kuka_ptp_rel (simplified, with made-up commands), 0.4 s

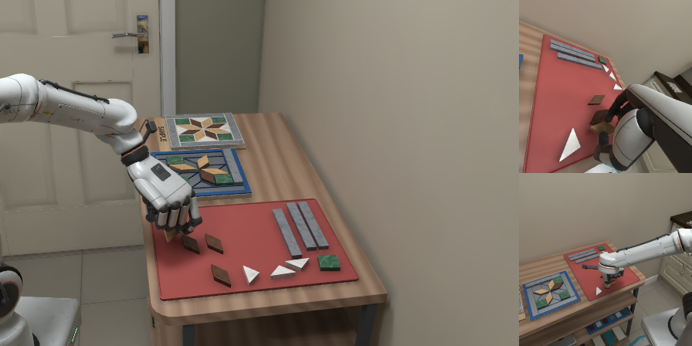R joints -62 -2 122 -63 78 87, 376 310 40, 0 0 -100, 88 -47 0, 12, tips 24 42 155, 25 89 157, 9 62 91, -14 59 81, -31 59 73. Torso joints 378. Base. Camera 520 -858 891, 4 86 -50, 100 -1 6

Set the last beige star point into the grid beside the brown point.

PTP_REL {A1 -3.26, A2 10.12, A3 -13.07, A4 -0.40, A5 6.03, A6 -1.05}
GRIP(0.0)
SET_middle({middle_x 0.0, middle_y 0.9, middle_z -0.7})
SET_ring({ring_x -0.9, ring_y 1.7, ring_z -1.2})
SET_little({little_x -0.4, little_y 0.9, little_z -0.5})
